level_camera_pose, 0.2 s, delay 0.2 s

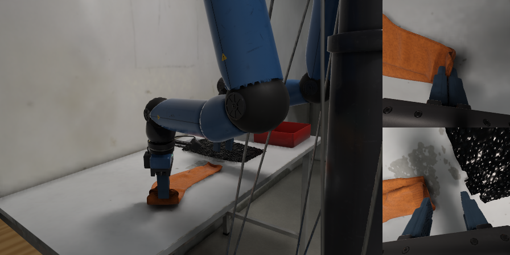R 100 316 1049, -11 99 -8, 80 14 59, 49. L -91 342 744, -4 99 11, -3 11 -99, 6. Base. Camera 384, -1 22 98, 100 5 0
R525579512489599492580514559049 L477586436496599511497511401006 B500500500

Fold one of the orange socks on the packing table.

L477570454491599508475505403000
